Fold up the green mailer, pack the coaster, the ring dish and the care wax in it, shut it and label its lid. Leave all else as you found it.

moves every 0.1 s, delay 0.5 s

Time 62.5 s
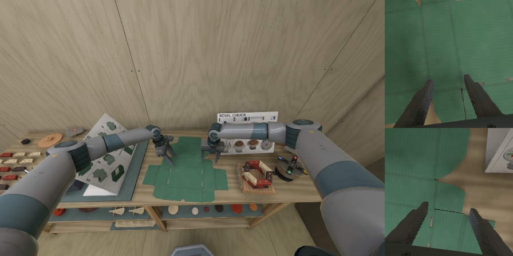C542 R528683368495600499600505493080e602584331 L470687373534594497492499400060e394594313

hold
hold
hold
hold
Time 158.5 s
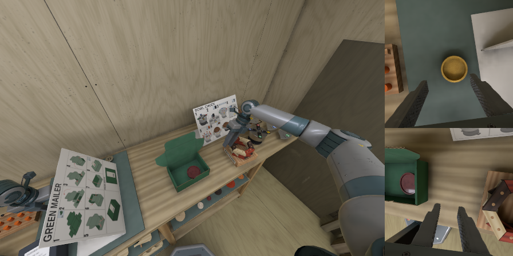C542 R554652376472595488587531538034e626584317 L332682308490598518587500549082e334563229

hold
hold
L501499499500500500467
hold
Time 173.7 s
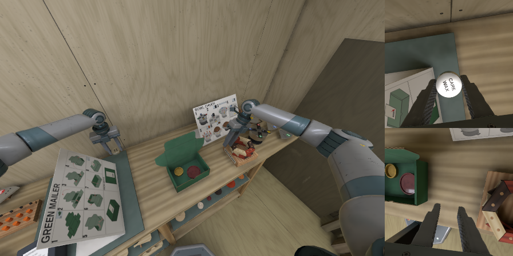C542 R553651375472595488587531538034e626583316 L387659369498600502587500549047e357573290

L559493455
L559495456
L561497459
L561499462e527510528
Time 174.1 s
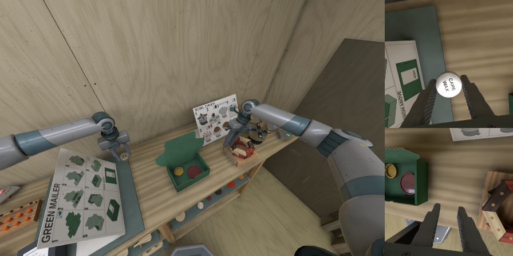C542 R553651375472595488587531538034e626583317 L407655355499600502587500549047e355572288

L564502468
L566506476
L567513489
L566519502
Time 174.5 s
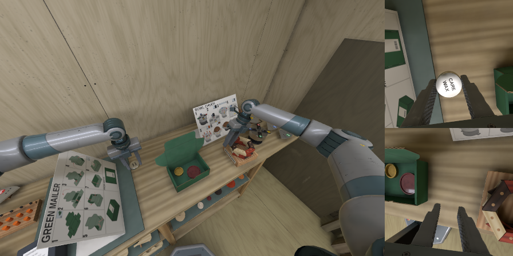C542 R553651375472595488587531538034e626583317 L427652340499600502587500549047e358573291

L563523514e559522534
L561526522e560520530
L558528527e559518526
L554527528
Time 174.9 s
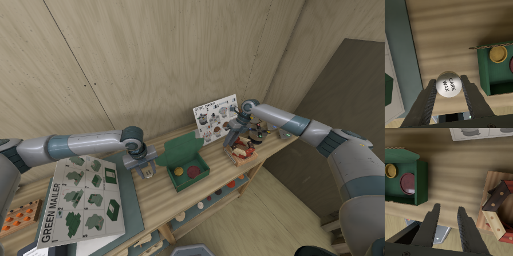C542 R553651375472595488587531538034e626583317 L449653329499600502587500549047e369578302

L537518520
hold
hold
hold
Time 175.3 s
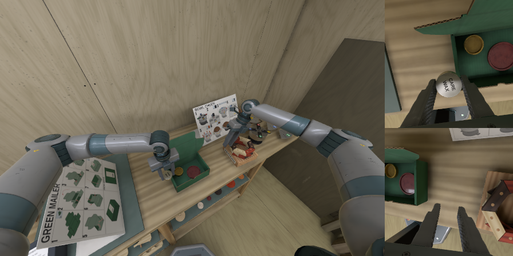C542 R553651375472595488587531538034e626583316 L471661332498600501587501549047e389586314

L498499499
hold
hold
L500500500
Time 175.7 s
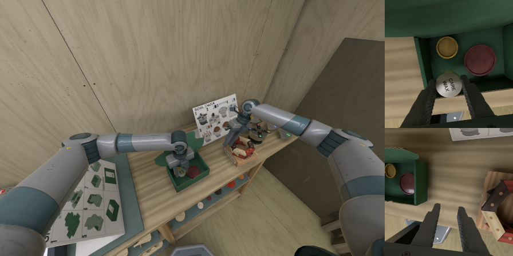C542 R553651375472595488587531538034e625583316 L486668339499600501587501549047e404590319

L499500500
hold
hold
hold
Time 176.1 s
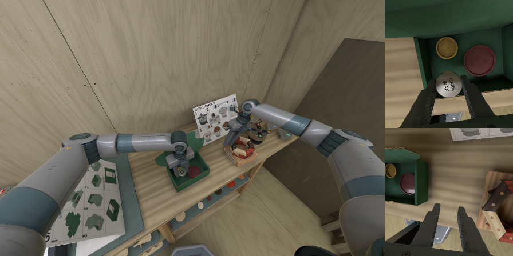C542 R553651375472595488587531538034e626583317 L486668340499600501587500549047e405590320

hold
L499514498
L499530497
L499541497
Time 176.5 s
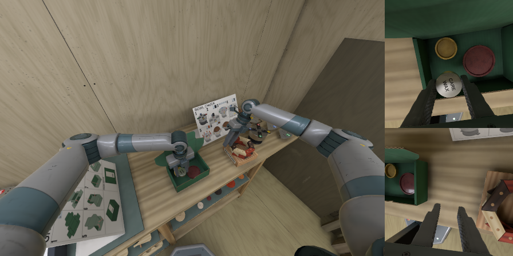C542 R553651375472595488587531538034e626583316 L486668340499600501587500549047e404591320

L499542498
L499536499e506518493
L499531499e506514495
L499525499
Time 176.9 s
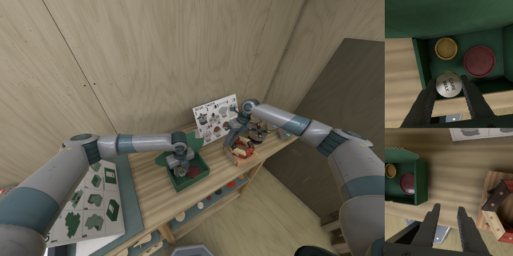C542 R553651375472595488587531538034e626583316 L486672340499600501587500549047e405593319

L499520499
L499512499
L499505498
hold
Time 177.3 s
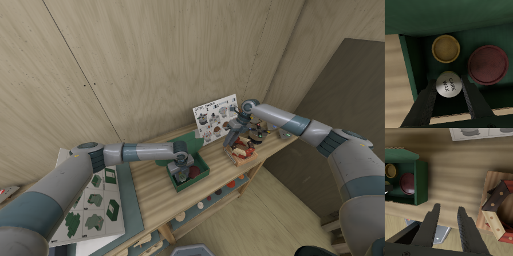C542 R553651375472595488587531538034e626583316 L486685340499600501587500549047e406599316

L499499499
hold
L499499499500500500510
L499499499500500500508
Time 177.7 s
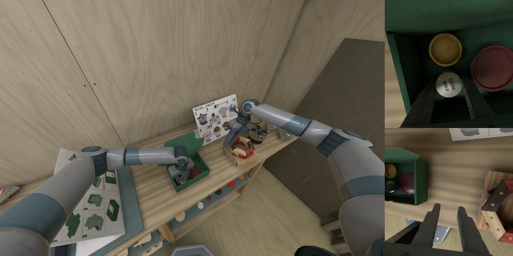C542 R553651375472595488587531538034e626583316 L486692340499600501587500549047e408603315

hold
hold
L499496499
L500477499
R496500497 L499455499
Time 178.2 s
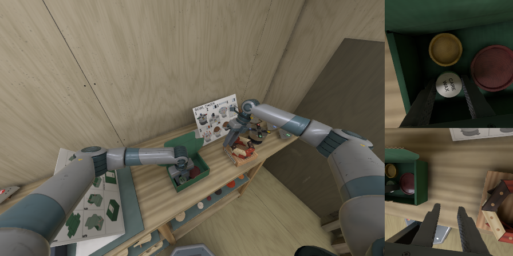C542 R553651375472595488587531538034e626583316 L486692340499600501587500549058e407603315

R482506491502498496500 L498440499501500499500e489468511
R466514484504497491500 L493439497502500499500
R453518479506495488500 L480450493504500496500
R449520478507495487500 L464464490507500494500
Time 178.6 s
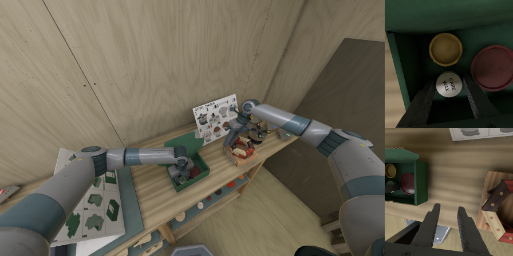C542 R553651375472595488587531538034e626583316 L486690340499600501587500549055e407602315

R449520477507495487500 L450476486510501491500
R450521477507495488500 L444484485512501489500
R454525479506496489500 L443490488511501486500e420492442
R461531483504497491500 L446495493508501484500
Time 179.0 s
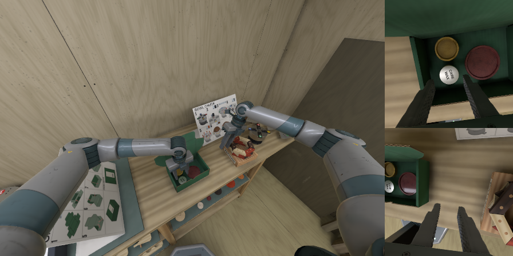C542 R546654372478597490588524540034e623585318 L485672339500600503587498549055e403594318

R472542490503498495500 L449499500505501481500
R483550497501499498500e474524501 L455503505502501480500
R490546505 L469502506501500485500
R491534512
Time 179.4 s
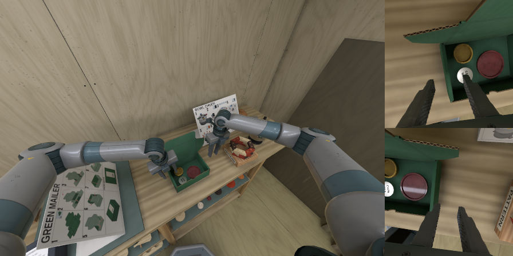C542 R529662364494600497588507547034e611589325 L469664335511598515586482547055e382590308

R490520519
R489511522
R492504516
R495500508
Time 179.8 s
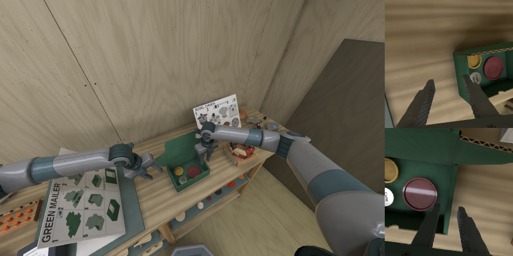C542 R520677362501600500587500549034e598597328 L452664336533592521580461545055e358586285

hold
hold
hold
hold
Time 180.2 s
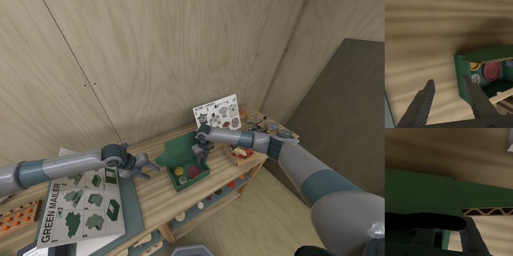C542 R516684368500600499587500549034e591600329 L449664336537591521579458545055e353585279

R501499499
hold
hold
hold
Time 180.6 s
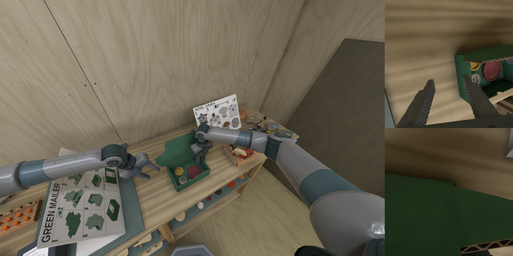C542 R515684370500600500587500549034e589600330 L449664336537591521579458545055e353585279

R501499499500500500466 L502499499500500500460
L502499499500500500460
L501499499500500500464
hold
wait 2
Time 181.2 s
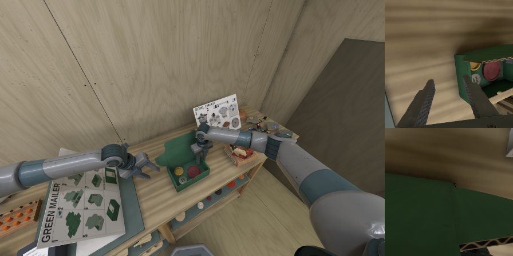C542 R515684370500600500587500549034e589600330 L449664336537591521579458545051e353585279

L498499504501500499500
L494499514503500496500
L488499526503500495500
L484499537504500494500e499494501
L492499538
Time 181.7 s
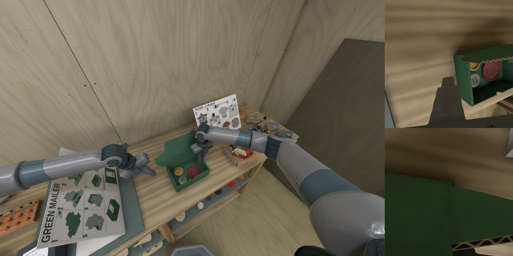C542 R515684370500600500587500549009e589600330 L449664336537591521579458545000e353585279

L508499532
L524498522501500499500
L532498513
L529499501504500502500
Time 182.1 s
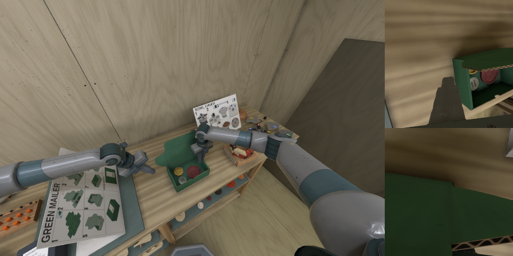C542 R515684370500600500587500549009e589600330 L447664341540589523577454544000e352585278

L521500486510500506500
L516500476516500510500
L518499474519500511500
L524499479520500511500
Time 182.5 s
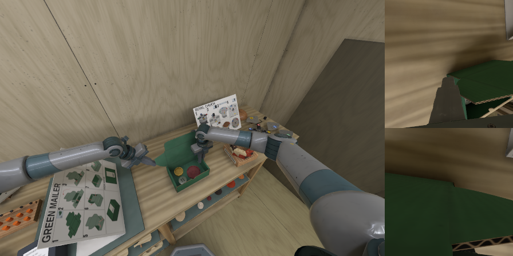C542 R515684370500600500587500550009e589600330 L448664352543587524575450543000e356585283

L531499487520500511500
L534500495519500512500e535536518
L532500500517499513500e541532524
L528499506513498513500
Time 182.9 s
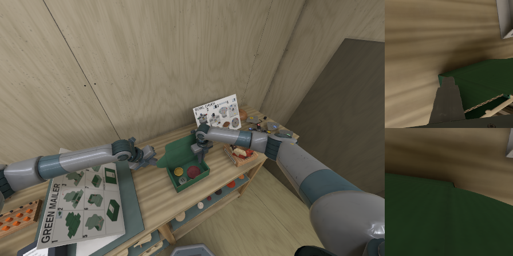C542 R515684369500600500586500550009e589600329 L456664350538586533578451538000e359589285

L526499513507497510500
L523499519502498507500
L513500524499498506500
L506499524498498505500
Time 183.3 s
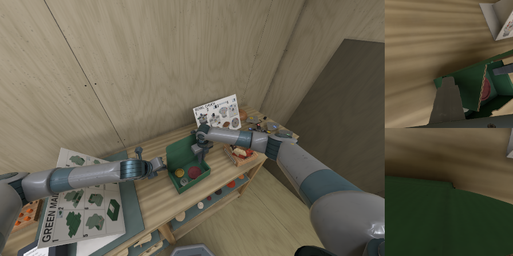C542 R516684370500600500586500551010e589600330 L464664346526580553585454527000e366600287

L501499521498498504500
L499499514
hold
L503499495500500499500e500499501
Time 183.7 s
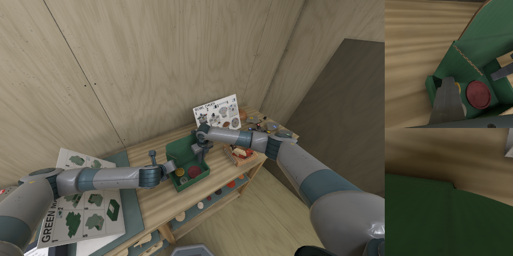C542 R515684370500600500587500549009e589600330 L473664350514577563589463526000e379607296

L509500479501502496500e497505494
L515499467500502496500e501509495
L518497463497500498500e511510501
L515495461494497502500e520508508
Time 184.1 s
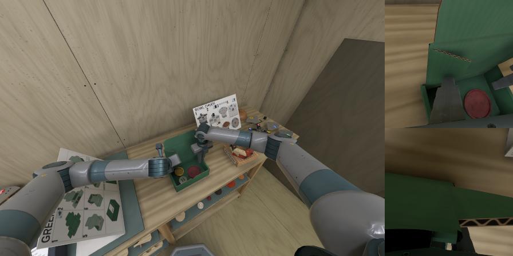C542 R515684370500600500587500549009e589600330 L474664357508579561590468528000e385606301

L508495457492495505500e522508509
L501496461493496506500
L499497474
hold
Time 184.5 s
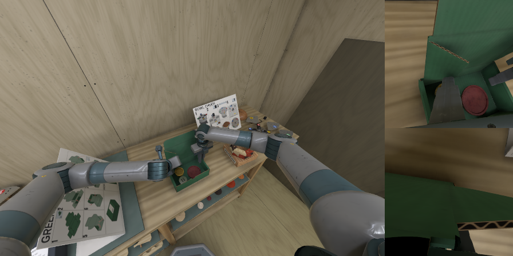C542 R515684370500600500587500549009e589600330 L476664352512578561590465527000e385607300

hold
hold
hold
R500499499500500500525 L500499499500499500534
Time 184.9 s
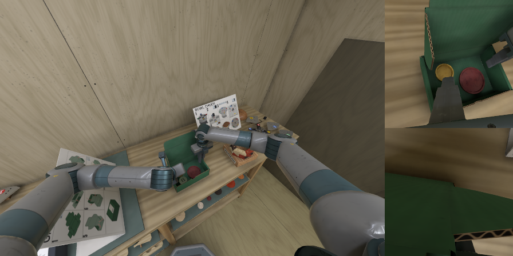C542 R515685370500600500587500549009e589601330 L480662338506583555590471533000e391611302

hold
L500499499
hold
R503490494 L499503495497498503500
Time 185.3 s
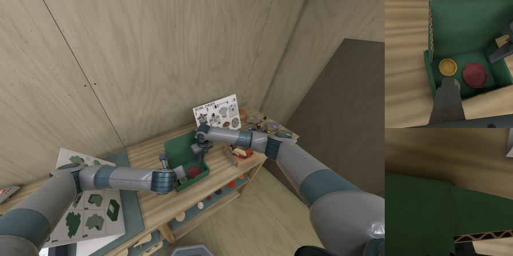C542 R515685370500600500587500549009e589601330 L480662336505584554590473534000e392611302

R509475485 L497509488493495508500
R514461483500499501500 L495516483489492512500
R516453489499500503500 L494520481488491514500e531505513
R517457502496500507500 L492528488489492513500e525497515
